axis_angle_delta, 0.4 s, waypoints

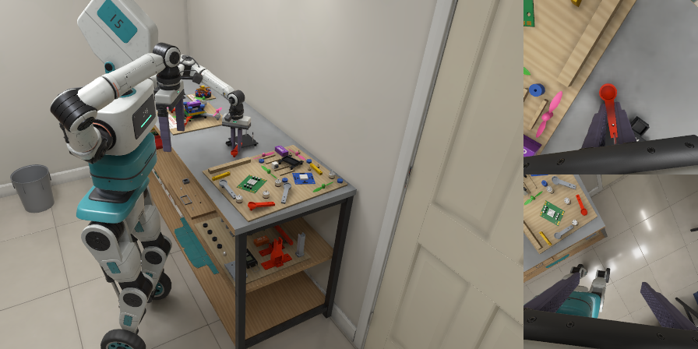R 318 -194 403, 0 0 -100, 0 -100 0, 128. L 404 428 31, 0 0 -100, -99 14 0, 17. Base. Camera 720 -1311 1020, -9 84 -54, 99 13 3

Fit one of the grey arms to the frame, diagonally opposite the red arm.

right position: 0.0 0.0 0.0
left position: 0.0 0.0 -0.1; rotation: -0.98 0.16 0.15 0.1; gripper: 3.2
base: 0.0 0.0 0.0
